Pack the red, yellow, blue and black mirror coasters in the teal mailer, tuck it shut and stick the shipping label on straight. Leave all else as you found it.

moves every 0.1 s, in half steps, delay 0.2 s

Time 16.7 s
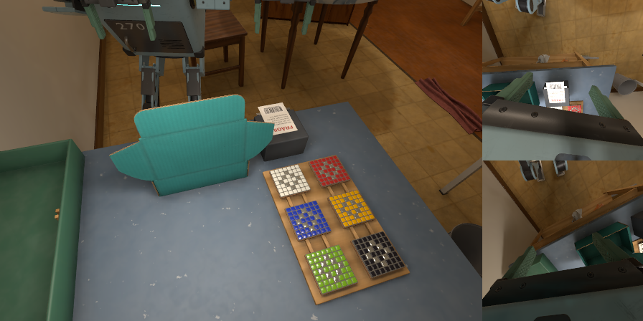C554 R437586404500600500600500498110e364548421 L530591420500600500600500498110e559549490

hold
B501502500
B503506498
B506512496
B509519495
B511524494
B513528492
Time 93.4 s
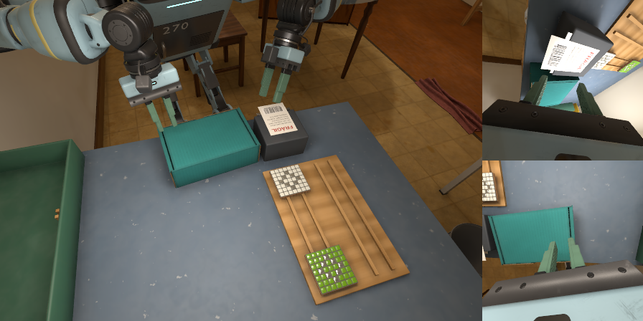C554 R458615355512598484411504454022e378571385 L523620390478581445542457420051e581575483

R439496443518510516500 L502504526472504481500
R455498459514508512500 L504506528474502478500
R478498478508504506500 L504504528472502479500
L502504528472504479500
L503506530472504479500
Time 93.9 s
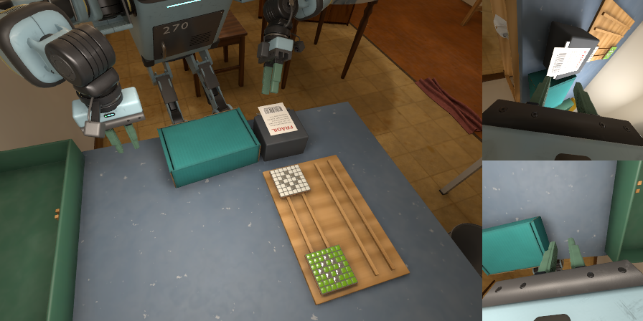C554 R444614341500600501407501462022e381570384 L524622398491564424527428436045e586577491

L503506530474502480500
L500504524478502484500
L500502516484502488500e502512508
L500500508492502492500e500502504
L500500502
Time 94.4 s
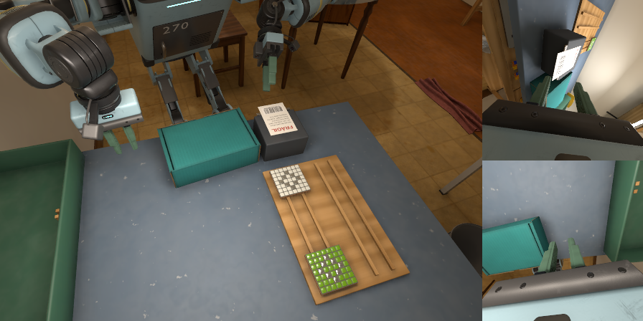C554 R444614342500600500407500462022e381570384 L524623405497549413515414451045e589584496

L500502500500500500500
hold
L500502498
L500522486
L502540474
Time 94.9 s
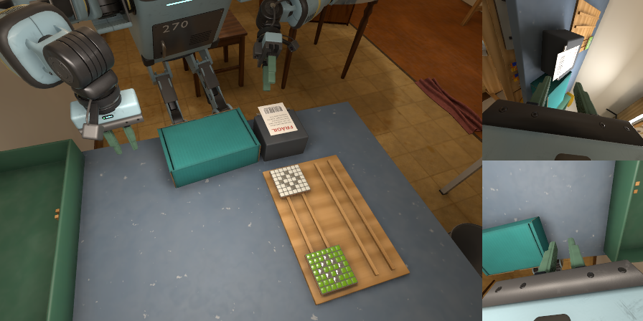C554 R444614342500600500407500462022e381570384 L524623405498548412513413452045e589584496

L505538466
L507526460500502500500
L509512460
L509502464
L506498480
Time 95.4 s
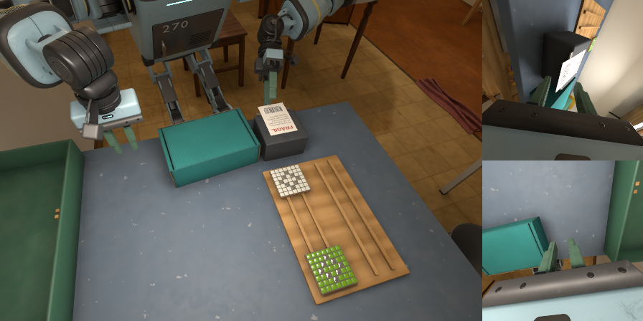C554 R444614342500600500407500462022e381570384 L526631395497548412513413452045e587590491

L502500494
L500500500
L500500500500500500460
L500500500500500500460
L500500500500500500460
L500500500500500500471
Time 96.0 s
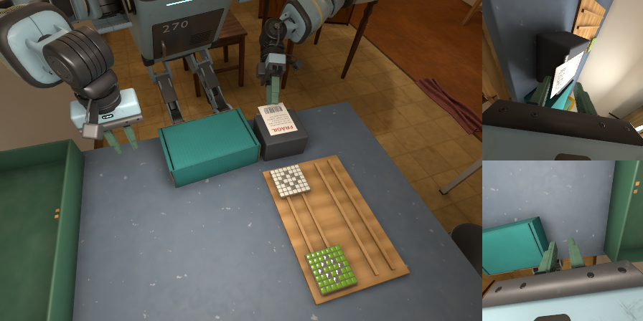C554 R444614342500600500407500462022e381570384 L526631393497548412513413452035e587589490

hold
hold
L500502502
hold
hold
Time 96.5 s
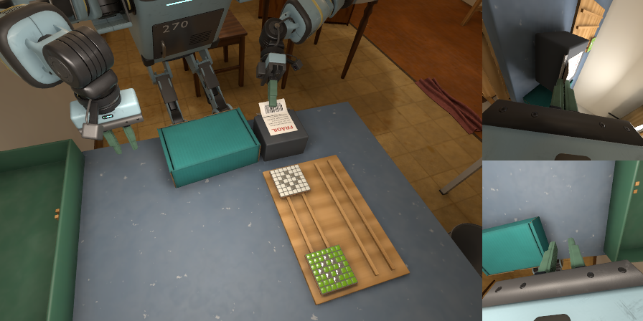C554 R444614342500600500407500462022e381570384 L526630393497548412513413452000e587590490

L500488500e498484498
L500472498e498474498
L500452496e500464502
L500442498e498458502
L494428496e496450498
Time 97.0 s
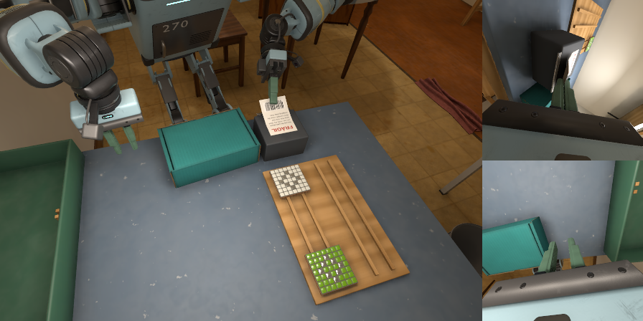C554 R444614342500600500407500462022e381569384 L526625392497548413513413452000e586585490

L482426494500498500500e490452490
L454440485500496500500e473458460
L428464475500494500500e455468431
L411486470500494500500
L405494468500492500500
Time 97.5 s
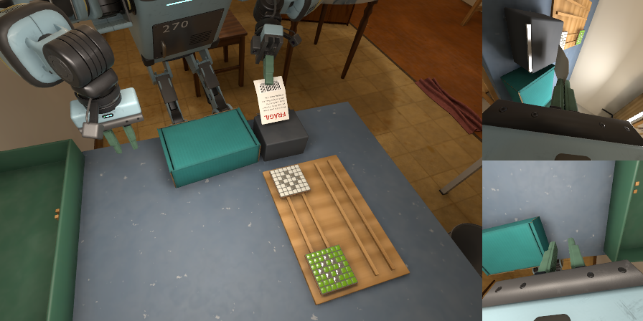C554 R444614342500600500407500462022e381570384 L515609388500548413514413452000e580573482

L403502470500492500500
L403504470498494500500e419496421
L405502470498494500500e413494430
L409502472500494500500e415498440
L424504477500494500500e427504453
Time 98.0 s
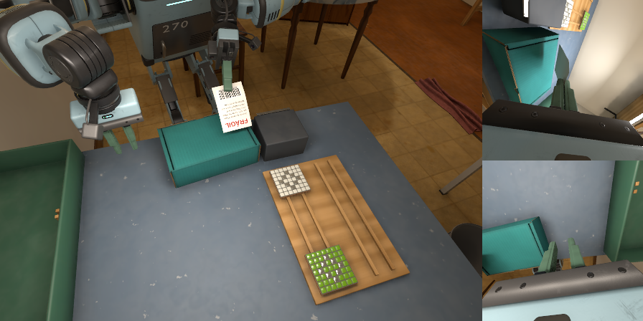C554 R444614342500600500407500462022e381569384 L488609380506548413518413453000e559572459

L446500483e443500469
R500500500 L474500492500498500500
L494500498
L500500500
hold
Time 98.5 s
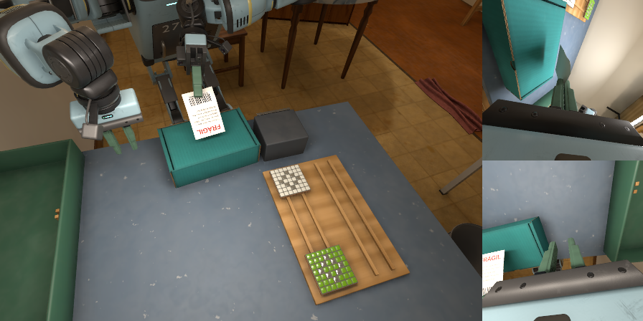C554 R444614342500600500407500462022e381570384 L478609377508548413519413454000e546572451

R504500502 L500504500
R528502507 L500524500500502500500
R556506517 L500544498500502502500
R578508525 L502552498
R591508528 L500550498498502500500
R597508530 L498540500
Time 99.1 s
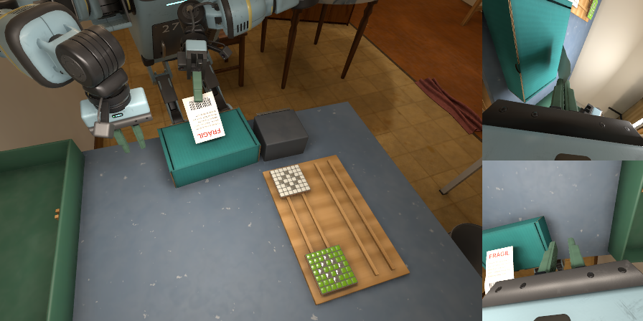C554 R452614344500600500407500462022e388569383 L478616376507548413519414454000e546577450

R597508530 L500532500
R595508530 L500528500e498508498
R593512528 L500526500e498508498
R578528525e566504507 L500524500
R558544519 L500524500
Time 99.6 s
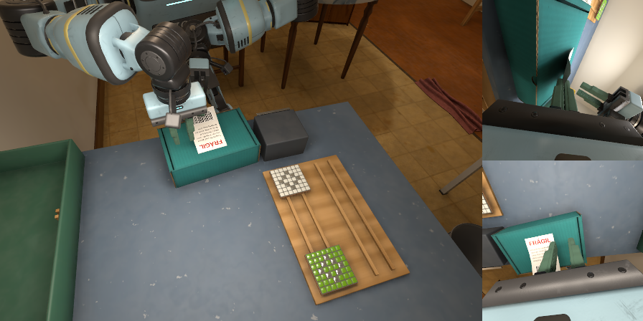C554 R481617353500600500407500462022e410570382 L478626376506548412519413454000e546582450

R532548509 L500514500
R512546504
R502536500
R500522500 L500500500500500500513
R500510500 L502494498
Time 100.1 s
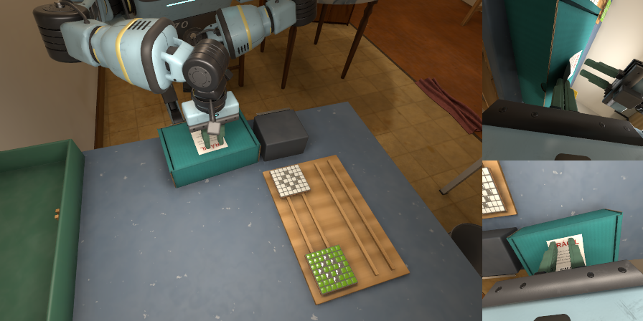C554 R489628356500600500407500462022e417574382 L478630376506548412519413454000e546584449

L500490498
L494494514
L487500534
L481500544
R500500500 L481502544e490498496
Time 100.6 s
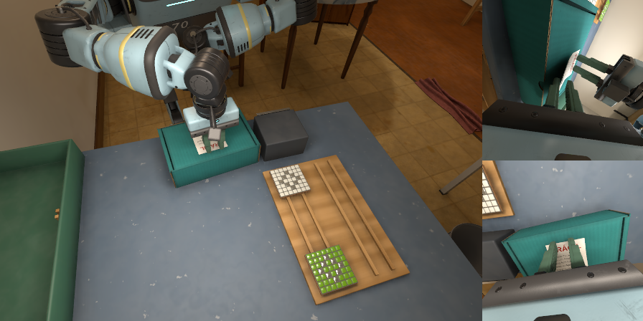C554 R489630356500600500407500462022e417575382 L477628378506548412519413454013e546584449

L485516534e492504496
L490532522e494516496
L496544508e494524496
L500546500
L502544496
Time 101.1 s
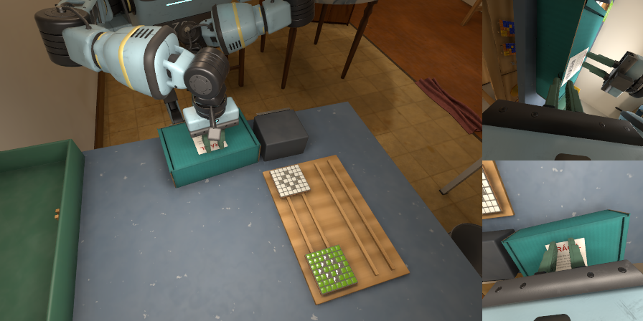C554 R489630356500600500407500462022e417575382 L474633388506548412519413454013e544587448

L504536492
L502520494
hold
hold
hold
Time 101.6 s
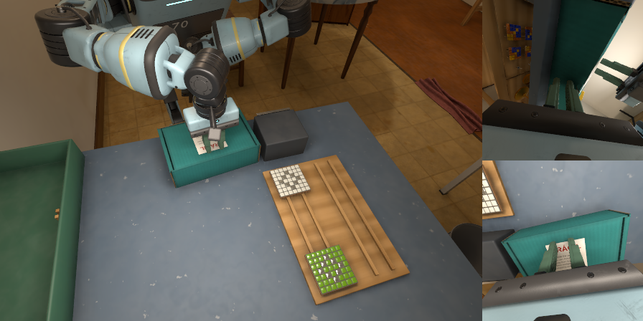C554 R489630356500600500407500462022e417575382 L474642386506548412519413454013e543592448

R500504500
R500508500
R496512508
R490510522
R487510534
R485510538
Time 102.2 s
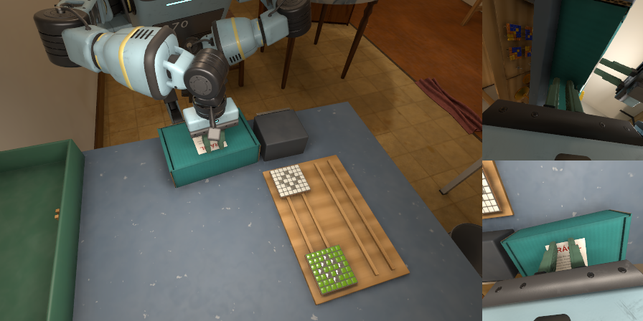C554 R489631357501600499407500462022e415575382 L474642387506548412519413454013e543592448

R485508538502500502500
R483508540
R485508540
R485510538
R485510538
